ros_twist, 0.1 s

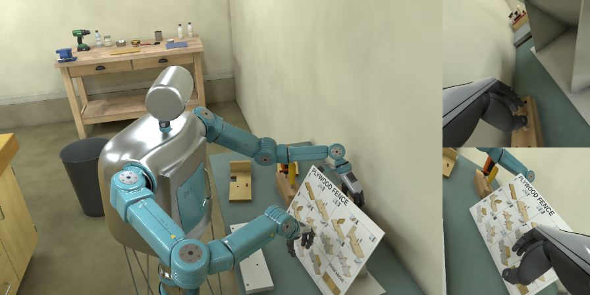R 513 -35 160, 2 4 -100, 44 90 5, 40, tips 15 19 124, 21 74 125, 4 75 125. L 632 358 75, 0 0 -100, -83 56 0, 18, tips 15 -30 124, 24 -63 125, 7 -64 125. Base. Camera 714 -976 1055, -38 80 -47, 92 39 -8

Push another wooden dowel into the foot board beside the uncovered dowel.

right_twist: {linear: {x: 0.000, y: 0.000, z: 0.000}, angular: {x: 0.00, y: 0.00, z: 0.00}}
right_gripper: {position: 0.040}
right_thumb: {thumb_x: 0.000, thumb_y: 0.000, thumb_z: 0.000}
right_index: {index_x: 0.000, index_y: 0.000, index_z: 0.000}
right_middle: {middle_x: 0.000, middle_y: 0.000, middle_z: 0.000}
left_twist: {linear: {x: 0.000, y: 0.000, z: 0.000}, angular: {x: 0.00, y: 0.00, z: 0.00}}
left_gripper: {position: 0.019}
left_thumb: {thumb_x: 0.000, thumb_y: 0.000, thumb_z: 0.000}
left_index: {index_x: 0.000, index_y: 0.000, index_z: 0.000}
left_middle: {middle_x: 0.000, middle_y: 0.000, middle_z: 0.000}
cmd_vel: {linear: {x: 0.000, y: 0.000}, angular: {z: 0.00}}
